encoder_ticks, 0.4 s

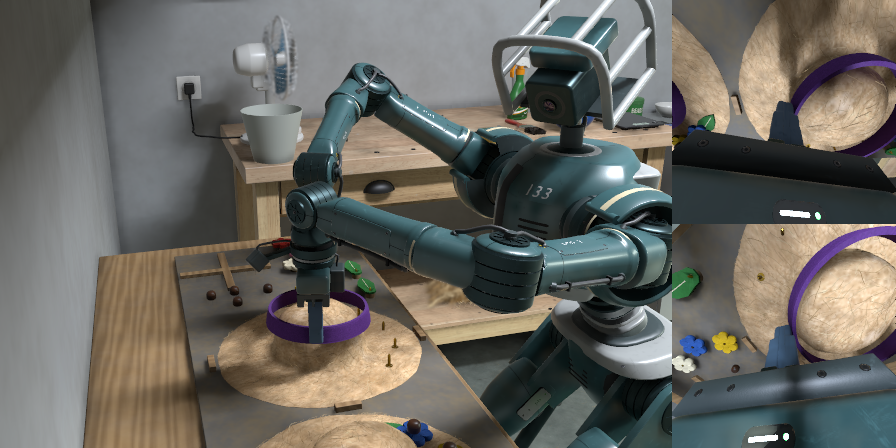R joints 126 18 -123 93 -55 71 -105, 461 -73 92, -1 0 -100, 28 96 0, 0. L joints 100 25 -91 82 -81 95 -139, 511 96 91, -1 -1 -100, -29 -96 1, 0. Torso joints 267. Base. Camera 756 1083 639, -26 -90 -34, -96 28 -2
3478,2256,645,3111,1418,2859,858,0,3186,2327,1017,2982,1126,3124,468,0,267,0,0,2048

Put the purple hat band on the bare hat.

3444,2249,610,3133,1385,2795,875,1,3142,2337,996,3002,1092,3076,473,0,266,0,0,2048
